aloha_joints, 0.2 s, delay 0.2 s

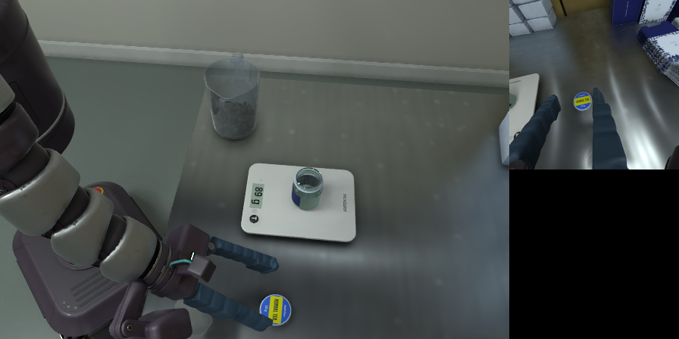R joints -21 24 21 21 102 10 21, 729 174 829, 56 48 -67, 66 -76 1, 77. Torso joints 265. Camera 905 34 1503, -48 37 -79, 62 79 -1
[-0.370, 0.413, 0.360, 0.372, 1.774, 0.169, 0.368, 0.66, 0.265]

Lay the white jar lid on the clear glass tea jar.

[-0.413, 0.441, 0.347, 0.350, 1.806, 0.180, 0.414, 0.66, 0.265]
